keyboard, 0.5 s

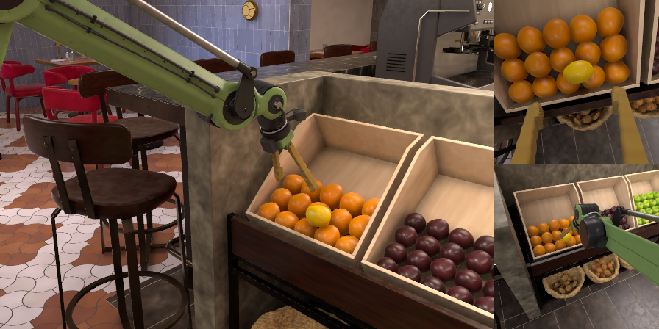R 122 422 1093, 34 88 33, 70 0 -71, 96. Camera 1424, 0 33 95, 100 0 0

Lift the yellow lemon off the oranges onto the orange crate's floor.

> d39 f45 w26 i1 l1
